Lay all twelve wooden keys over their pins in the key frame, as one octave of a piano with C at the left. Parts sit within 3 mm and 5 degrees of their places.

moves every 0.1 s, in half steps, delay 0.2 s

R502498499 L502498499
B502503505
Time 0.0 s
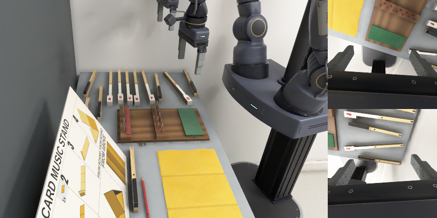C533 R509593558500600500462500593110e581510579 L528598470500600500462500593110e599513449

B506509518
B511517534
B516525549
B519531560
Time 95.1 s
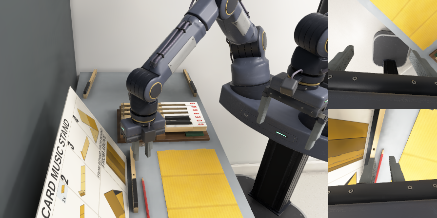C533 R494643407500600501590499543026e539543455 L575598384500600500433500574110e644510407

R492540476497528501500
R494530487497520501500
R497516493500512500500
R500504500
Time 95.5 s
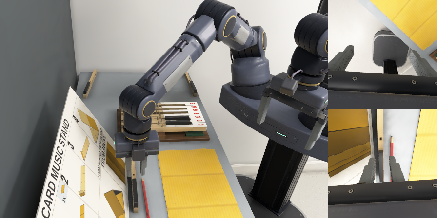C533 R491650398500600501598500518026e538554448 L575598384500600500433500574110e644510407

hold
hold
hold
hold
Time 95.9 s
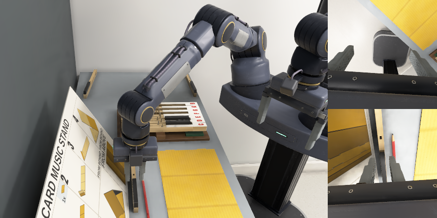C533 R490652397500600501599500513026e538557447 L575598384500600500433500574110e644510407

R501498503
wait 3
R501510503
R503522502
R503526502
R502520501
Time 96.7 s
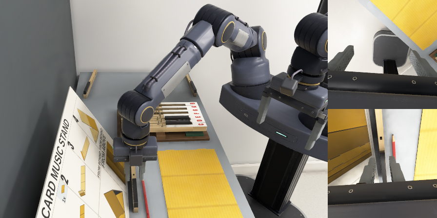C533 R490653397500600501599500513026e538557447 L575598384500600500433500574110e644510407

R501512503
hold
hold
R502498501499500502474
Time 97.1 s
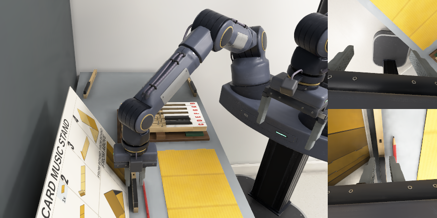C533 R490658397500600501599500513026e537560446 L575598384500600500433500574110e644510407

hold
hold
hold
hold
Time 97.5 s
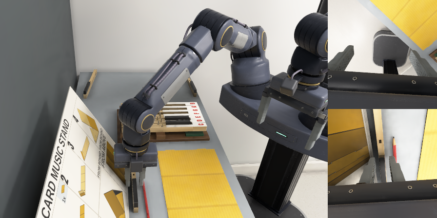C533 R491658397500600500599500513026e537559446 L575598384500600500433500574110e644510407

hold
hold
hold
R502472501
R501448503500498500500
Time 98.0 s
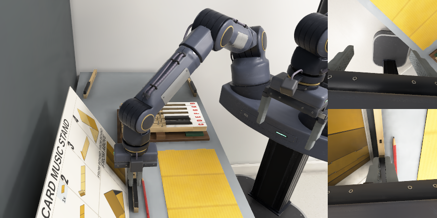C533 R490658397500600500599500513010e537559446 L575598384500600500433500574110e644510407

R503432507500492500500
R504432515501484498500
R508428527500474500500
R513436542500466500500
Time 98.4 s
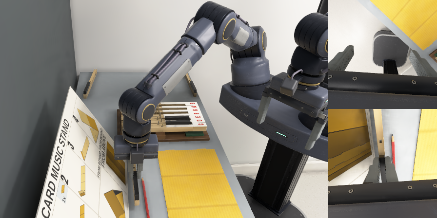C533 R491649398500600500599500515010e539553448 L575598384500600500433500574110e644510407

R516458556500462500500
R518486567501462498500
R523498578501464498500
R524498583500464500500e496454557
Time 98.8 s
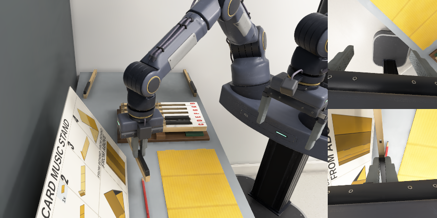C533 R493637406499600500592501538010e541540456 L575598384500600500433500574110e644510407

R525496586500462500500e495456562
R524498588503462499500e497462558
R526498584503464499500
R525498586500464500500
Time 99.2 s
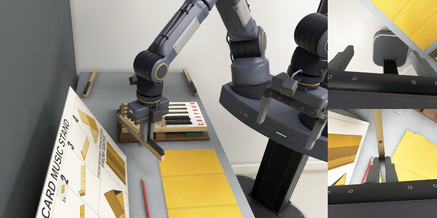C533 R498637423499600499578501563010e541529469 L575598384500600500433500574110e644510407

R524498583500464500500
R525498586501462498500
R526498584501464498500
R526500584500464500500
